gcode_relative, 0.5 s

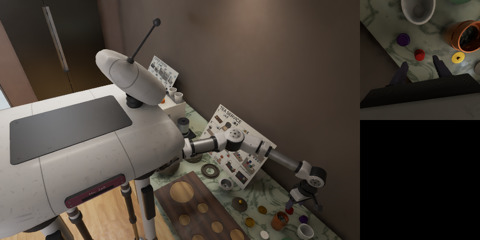R 747 -425 68, 0 2 -100, -96 27 0, 64. Base. Camera -20 -530 964, 45 64 -62, 84 -55 4

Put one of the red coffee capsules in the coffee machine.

G91 G1 X1.7 Y1.6 Z-15.1 A-0.7 B0.0 C0.0 S45.8
